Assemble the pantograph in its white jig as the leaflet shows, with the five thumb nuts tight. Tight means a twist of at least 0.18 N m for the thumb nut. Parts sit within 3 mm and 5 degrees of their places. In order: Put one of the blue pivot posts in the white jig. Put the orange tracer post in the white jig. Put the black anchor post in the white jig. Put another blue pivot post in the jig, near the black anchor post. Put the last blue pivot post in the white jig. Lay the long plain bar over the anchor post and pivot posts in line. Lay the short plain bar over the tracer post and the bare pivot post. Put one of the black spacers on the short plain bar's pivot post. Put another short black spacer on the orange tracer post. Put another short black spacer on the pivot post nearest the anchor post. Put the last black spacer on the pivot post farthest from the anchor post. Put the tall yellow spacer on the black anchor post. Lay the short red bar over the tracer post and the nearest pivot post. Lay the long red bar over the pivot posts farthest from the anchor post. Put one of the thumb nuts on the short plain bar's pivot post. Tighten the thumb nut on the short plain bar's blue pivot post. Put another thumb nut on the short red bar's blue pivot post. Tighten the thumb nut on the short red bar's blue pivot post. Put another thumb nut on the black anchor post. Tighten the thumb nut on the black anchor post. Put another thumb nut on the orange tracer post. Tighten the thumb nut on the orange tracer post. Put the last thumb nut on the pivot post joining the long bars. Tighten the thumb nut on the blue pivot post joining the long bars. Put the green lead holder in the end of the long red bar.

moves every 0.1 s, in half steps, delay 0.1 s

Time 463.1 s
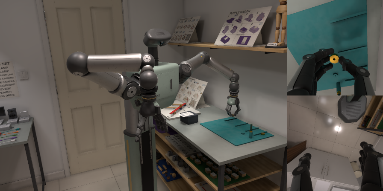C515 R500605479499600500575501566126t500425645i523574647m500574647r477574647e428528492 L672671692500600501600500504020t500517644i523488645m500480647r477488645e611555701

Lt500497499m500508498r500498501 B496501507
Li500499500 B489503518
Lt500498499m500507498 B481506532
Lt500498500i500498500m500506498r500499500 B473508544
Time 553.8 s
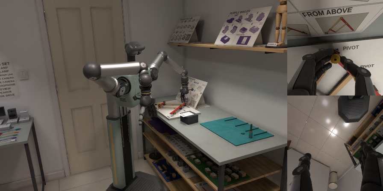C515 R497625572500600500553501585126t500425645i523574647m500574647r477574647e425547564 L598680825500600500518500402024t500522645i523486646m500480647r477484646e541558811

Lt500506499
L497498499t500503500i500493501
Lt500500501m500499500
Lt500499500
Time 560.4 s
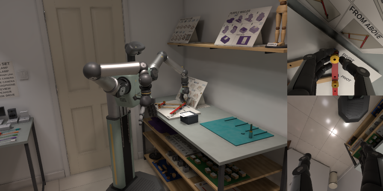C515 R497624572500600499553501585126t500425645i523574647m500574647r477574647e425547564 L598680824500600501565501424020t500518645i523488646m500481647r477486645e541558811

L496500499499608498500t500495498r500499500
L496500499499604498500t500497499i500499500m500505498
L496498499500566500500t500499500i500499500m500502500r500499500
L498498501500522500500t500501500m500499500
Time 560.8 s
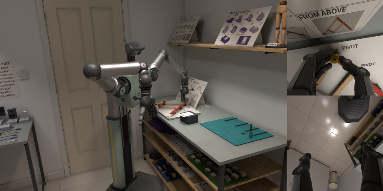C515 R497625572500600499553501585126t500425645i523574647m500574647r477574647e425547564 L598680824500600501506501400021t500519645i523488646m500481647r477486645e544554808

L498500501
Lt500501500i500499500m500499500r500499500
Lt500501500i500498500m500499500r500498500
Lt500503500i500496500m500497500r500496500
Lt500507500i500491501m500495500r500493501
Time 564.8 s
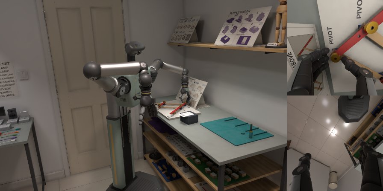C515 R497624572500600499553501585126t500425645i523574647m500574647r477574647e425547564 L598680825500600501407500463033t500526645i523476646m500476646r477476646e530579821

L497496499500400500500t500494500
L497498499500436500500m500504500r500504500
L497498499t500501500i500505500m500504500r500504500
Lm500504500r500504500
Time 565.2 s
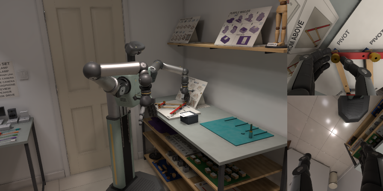C515 R497625572500600500553501585126t500425645i523574647m500574647r477574647e425547564 L598680824499600501443500418024t500521645i523481646m500480646r477480646e530581821

Lt500497499i500500499m500499500r500499500
L498498501499508498500t500492498i500501499m500501499r500501499
L498498501499546498500t500487497i500503499m500503499r500503499e500502500
L496498501500586500500t500486495i500505498m500505498r500505498
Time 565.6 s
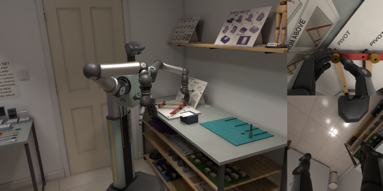C515 R497625572500600500553501585126t500425645i523574647m500574647r477574647e425547564 L598680824500600500438500422022t500520645i523483646m500481646r477482646e529581821

L498498501500606500500i500504499r500504499
L499498503500610500500i500503499m500507498r500503499
L501498502500610500500t500489496m500508498
L501498502501610497500
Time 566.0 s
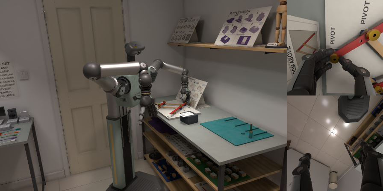C515 R497625572500600500553501585126t500425645i523574647m500574647r477574647e425547564 L597680824499600500401499487020t500518644i523488644m500480646r477486645e531577820

L501498502499610498500e503488497
L501496502500612500500r500501500
L501498502500612500500m500509497
L501498502500612500500
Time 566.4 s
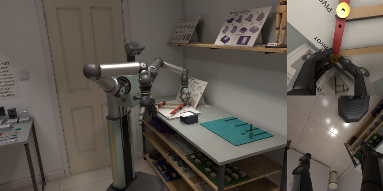C515 R497624572500600500553501585126t500425645i523574647m500574647r477574647e425547564 L597680825499600501423499563020t500517644i523488644m500480646r477487644e532574819

L502498499499610498500i500501500m500510497
L502498499499612498500t500491497e507488496
L500498500501610497500
L499498498502610499500
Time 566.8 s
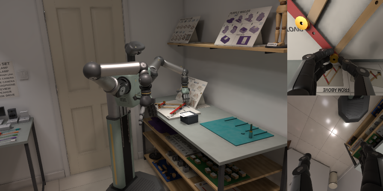C515 R497624572500600499553501585126t500425645i523574647m500574647r477574647e425547564 L598680825500600500494500600020t500517644i523489644m500480646r477488644e533570818

L499498498500610500500
L499498498500608500500t500492497
L499498498499608498500i500499501
L497498499499610498500t500493498e508484491
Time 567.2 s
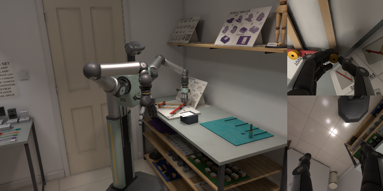C515 R497625572500600499553501585126t500425645i523574647m500574647r477574647e425547564 L598680825500600501568500573020t500516644i523489644m500479646r477488644e536566816

L497498499502610499500m500510498r500499501
L497498499502610499500t500494498
L497498499499610498500m500509498
L496498499499610498500t500495498i500499500m500507498r500499500
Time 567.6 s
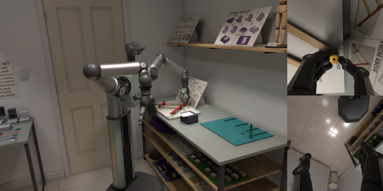C515 R497624572500600500553501585126t500425645i523574647m500574647r477574647e425547564 L598680824500600501600500499020t500517645i523488645m500479647r477487645e538562814

L496498499500608500500t500496498e510484491
L496500499500608500500t500497499i500498501m500506499
L496500499499608498500t500496499m500507498r500499500
L496498499499608498500t500494498m500508498
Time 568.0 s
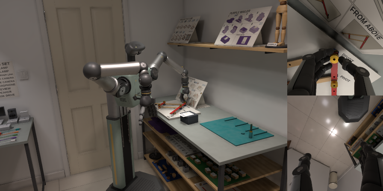C515 R497624572500600499553501585126t500425645i523574647m500574647r477574647e425547564 L598680824500600501568501426020t500518645i523487646m500480647r477486645e541558811

L496498499500608500500i500501499
L496500499500602500500t500495498i500501499m500506498
L496500501499566498500t500498500i500501500m500502500
Lt500501500i500499501m500499500
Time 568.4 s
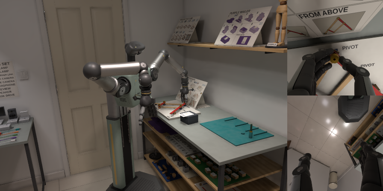C515 R497625572500600500553501585126t500425645i523574647m500574647r477574647e425547564 L598680824500600501499501400020t500518645i523487645m500480647r477485645e544554807

Li500498501r500499500
Lt500501500i500498500m500499500
Lt500501500i500497500m500498500r500498500
Lt500503500i500496500m500496500r500496500
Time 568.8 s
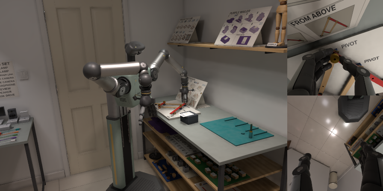C515 R497624572500600499553501585126t500425645i523574647m500574647r477574647e425547564 L598680824500600500495500400023t500520645i523486646m500479647r477485645e544554807

Lt500507500i500492501m500495500r500494501
Lm500497500r500494501
Lt500504500i500494501m500499500r500495501
Li500497500m500501500
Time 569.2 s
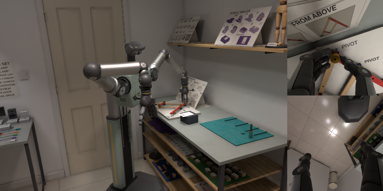C515 R497624572500600500553501585126t500425645i523574647m500574647r477574647e425547564 L598680824500600500495500400033t500525645i523479647m500475647r477479646e544554807

Li500498500
hold
Lr500499500
hold
L497498499
hold
L497498499500494500500
L498498501500456500500
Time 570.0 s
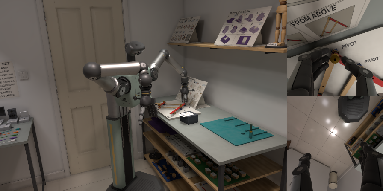C515 R497624572500600499553501585126t500425645i523574647m500574647r477574647e425547564 L598680824500600500495500400033t500526645i523476647m500476647r477476646e544554807

L500498500500414500500e483520518
L500496500500394500500
L498498501501392502500
L498498501501390502500
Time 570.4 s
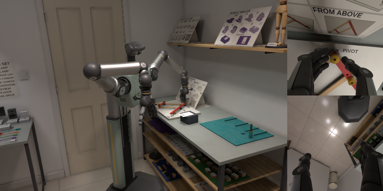C515 R497624573500600500553501585126t500425645i523574647m500574647r477574647e425547564 L598680824500600501555500417033t500526645i523476647m500476647r477476646e541558811

L500498500500390500500
L500498500500390500500e482524516
L498498501500392500500
L498498501500392500500
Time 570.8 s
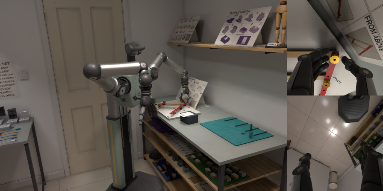C515 R497625572500600500553501585126t500425645i523574647m500574647r477574647e425547564 L598680824500600500599500484033t500526645i523476647m500476647r477476646e537563814

L496498501500392500500
L497498499500392500500
L498496501500390500500
L498498501500390500500e491524511
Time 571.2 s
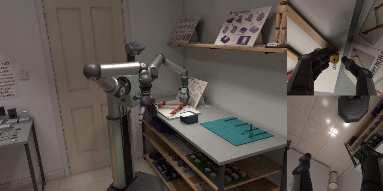C515 R497624572500600500553501585126t500425645i523574647m500574647r477574647e425547564 L598680825500600501585499552033t500526645i523476647m500476647r477476646e536565816

L498498501500390500500
L497498499498392501500
L496498499498392501500
L496498499500392500500
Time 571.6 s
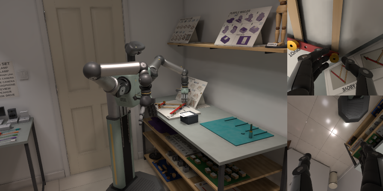C515 R497624573500600499553501585126t500425645i523574647m500574647r477574647e425547564 L598680825500600500510500599033t500526645i523476647m500476647r477476646e533570818

L497498499500390500500e492522507
L497498499500390500500
L498496501500390500500
L496496501498392501500
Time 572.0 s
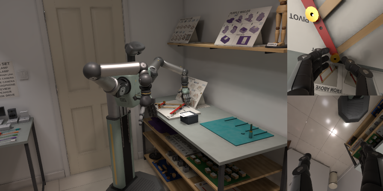C515 R497625573500600500553501585126t500425645i523574647m500574647r477574647e425547564 L598680825500600501434500575033t500526645i523476647m500476647r477476646e531574820

L497498499498392501500
L499498498500390500500e496522506
L497498499500392500500
L499498498500390500500
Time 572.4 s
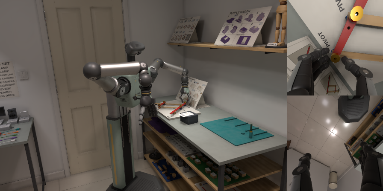C515 R497624572500600499553501585126t500425645i523574647m500574647r477574647e425547564 L598680825500600501401500514033t500526645i523476647m500476647r477476646e531577820

L497498499500390500500t500497500i500502500m500502500r500501500
L499498496498392501500t500494500i500505500m500505500r500505500
L497498499498398501500m500505500e493520504
L497498499500436500500t500494500i500506500m500505500
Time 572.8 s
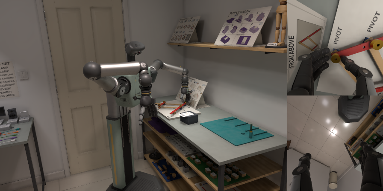C515 R497625572500600500553501585126t500425645i523574647m500574647r477574647e425547564 L598680824500600500429500430027t500523645i523479647m500478647r477479646e530581821

L498496501500478500500m500505500r500504500
L498498501500496500500t500496498i500501499m500501499r500500499
Lt500492496i500502498m500503498r500502499
Lt500487495i500504498m500505498r500504499
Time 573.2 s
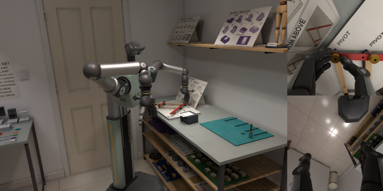C515 R497624572500600500553501585126t500425645i523574647m500574647r477574647e425547564 L598680824500600500443500418022t500521645i523483646m500481647r477482646e530582821

L498498501502508499500r500504499
L498496501501546497500i500504499m500507498r500504499
L499496503499586498500t500489496m500508498r500503499
L499498503500606500500i500502500
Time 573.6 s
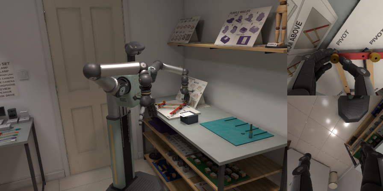C515 R497625572500600500553501585126t500425645i523574647m500574647r477574647e425547564 L597680824500600501433501426020t500518644i523486645m500481646r477486645e529581821

L499498503500612500500t500489496
L501496502500612500500i500501500
L501496502501612497500i500501500m500509497e503488497
L501498502499610498500
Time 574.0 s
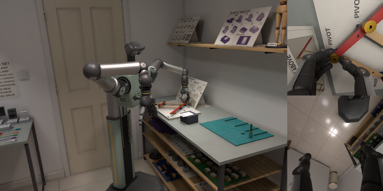C515 R497625572500600500553501585126t500425645i523574647m500574647r477574647e425547564 L597680824499600500400499497020t500518644i523488645m500481647r477487644e531577820

L501498502500610500500
L501498502502612499500t500491497
L502498499499612498500
L502496499499612498500t500492497e507488496
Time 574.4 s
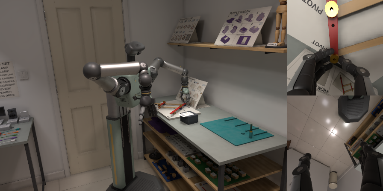C515 R497624572500600499553501585126t500425645i523574647m500574647r477574647e425547564 L597680825500600501436499577020t500517644i523489645m500480647r477487644e532573819

L500498500500612500500i500499500
L500498500502610499500t500493498m500509498r500500501
L500498500501610497500
L499498498499610498500
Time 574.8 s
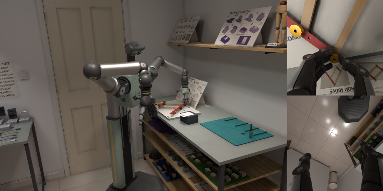C515 R497624572500600499553501585126t500425645i523574647m500574647r477574647e425547564 L598680825500600501514499599020t500517644i523488645m500480647r477487645e534569818

L499498498500610500500
L499498498500608500500t500494498i500500501m500508498e508486493
L497498499500608500500t500495499i500499501r500499500
L497498499501608497500t500496499m500507498
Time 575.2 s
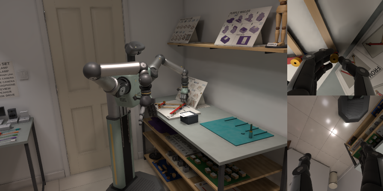C515 R497625572500600499553501585126t500425645i523574647m500574647r477574647e425547564 L598680825500600500582500557020t500517645i523488645m500480647r477487645e536566816

L497498499501610497500t500497499i500499500r500498500
L497498499500610500500i500499500
L497500499500610500500t500498499i500498500m500506498e511486490
L497500499499610498500
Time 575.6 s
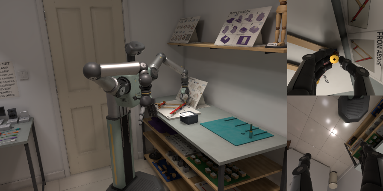C515 R497625572500600499553501585126t500425645i523574647m500574647r477574647e425547564 L598680824500600500598500479020t500518645i523487645m500480647r477486645e539562813

L496498499499610498500t500497499i500499500m500507498
L496498499500608500500t500494498i500501500m500508498
L496498499500610500500t500493498i500502500r500501500
L496498499499610498500t500492498m500508498
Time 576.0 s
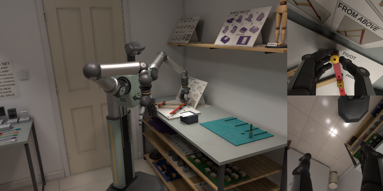C515 R497624572500600499553501585126t500425645i523574647m500574647r477574647e425547564 L598680824500600500552501415020t500518645i523486646m500481647r477485645e542557810

L496500499499602498500t500494498m500506498e513484487
L496500499499564498500t500498499i500499500m500502499
Lt500501500m500500499r500499500
Lt500502500i500498500m500499500r500498500
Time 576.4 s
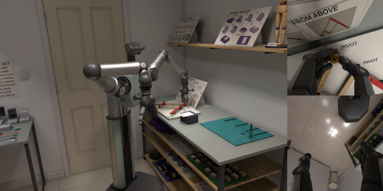C515 R497624572500600499553501585126t500425645i523574647m500574647r477574647e425547564 L598680824500600500496500400020t500518645i523487646m500480647r477486645e544555808

L498498501i500498500
Lt500502500i500497500m500499500r500497500
Lt500504500i500496500m500497500r500496500
Lt500507500i500493501m500495500r500494501
Lt500505500i500493501m500497500r500494501
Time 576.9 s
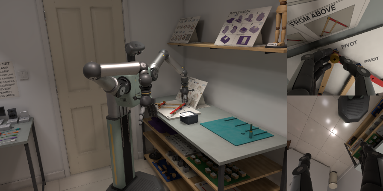C515 R497625572500600500553501585126t500425645i523574647m500574647r477574647e425547564 L598680824500600500495500400025t500521645i523484646m500478647r477483645e544554808

Lm500499500r500495501
hold
Li500498500
Lr500499500
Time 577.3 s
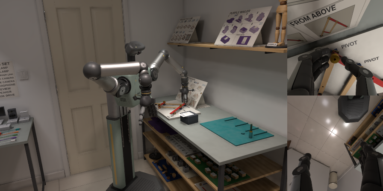C515 R497624572500600500553501585126t500425645i523574647m500574647r477574647e425547564 L598680824500600500495500400033t500526645i523477646m500476647r477477646e544554808

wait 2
L498498501500456500500
L500498500501410502500
L500498500501394502500
L498498501500392500500
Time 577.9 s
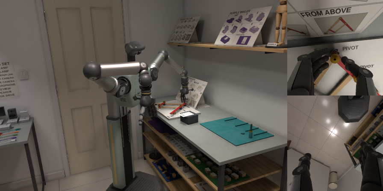C515 R497625572500600500553501585126t500425645i523574647m500574647r477574647e425547564 L598680824500600500537500407033t500526645i523476646m500476647r477476646e542557810

L498498501500392500500e481526519
L500498500500392500500
L498498501501392502500
L498498501501392502500
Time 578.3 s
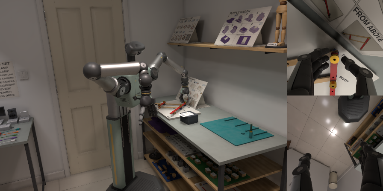C515 R497624573500600500553501585126t500425645i523574647m500574647r477574647e425547564 L598680824500600500593500463033t500526645i523476646m500476647r477476646e538562814

L498498501500392500500
L498498501500392500500
L498496501500390500500
L496498501501392502500e489526512
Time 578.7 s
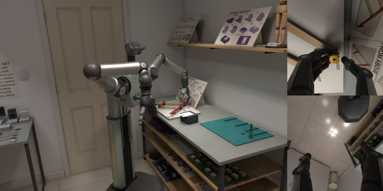C515 R497624572500600500553501585126t500425645i523574647m500574647r477574647e425547564 L598680825500600500591500541033t500526645i523476646m500476647r477476646e536565816

L498498501500390500500
L497498499500392500500
L496496499500392500500
L497498499498390501500
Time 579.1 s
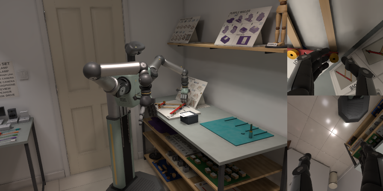C515 R497624573500600500553501585126t500425645i523574647m500574647r477574647e425547564 L598680825500600501542499591033t500526645i523476646m500476647r477476646e534569818

L498498501498392501500
L498498501500392500500
L496498499500392500500e492522507
L497498499498394501500
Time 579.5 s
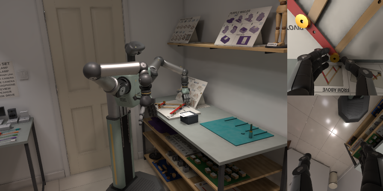C515 R497625572500600500553501585126t500425645i523574647m500574647r477574647e425547564 L598680825501600501453500588033t500526645i523476646m500476647r477476646e532573819

L497498499498392501500
L497498499501392502500
L497498499500392500500
L497496499500390500500e493518504
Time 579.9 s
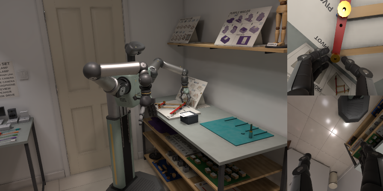C515 R497624573500600500553501585126t500425645i523574647m500574647r477574647e425547564 L598680824500600501404500527033t500526645i523476646m500476647r477476646e531577820

L497496499500392500500
L497498499498392501500t500498500i500501500m500502500r500501500
L497498499498390501500t500494500i500505500m500505500r500505500
L497498499500400500500
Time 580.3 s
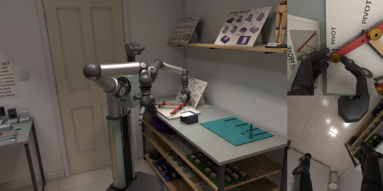C515 R497624572500600500553501585126t500425645i523574647m500574647r477574647e425547565 L598680824500600500414500449031t500525645i523477646m500476647r477477646e530580821

L499498498500436500500t500494500i500505500m500505500r500505500e499514503
L497498499500476500500t500499500i500505500m500505500r500504500
Lt500496499i500501500m500501500r500501500
Lt500492497i500501499m500502499r500502499
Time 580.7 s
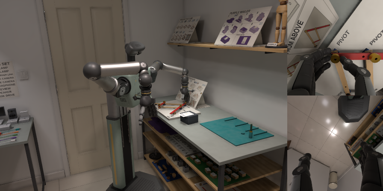C515 R497624572500600499553501585126t500425645i523574647m500574647r477574647e425547564 L598680824500600500440500420023t500521646i523482646m500481647r477482646e529582821

Lt500488495i500503498m500504498r500503498
L498498501500508500500
L499498503500546500500t500489496m500506498r500503499
L501498502501586497500
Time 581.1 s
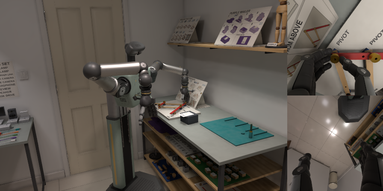C515 R497625572500600500553501585126t500425645i523574647m500574647r477574647e425547564 L597680824500600500435500424020t500518644i523485645m500481646r477485645e530581821

L499496503501604497500t500489496i500502500m500508498r500502500
L499496503500608500500e503486497
L501498502500610500500i500502500
L501498502499610498500m500509497r500501500
